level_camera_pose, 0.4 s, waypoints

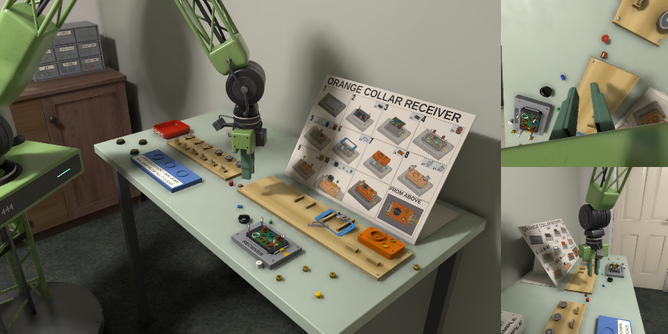R -12 525 966, 0 100 -1, 25 1 97, 21. Camera 1410, -1 46 89, 100 1 0
R497631491500600499525501597021

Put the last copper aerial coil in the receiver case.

R493636503500600500572500569021
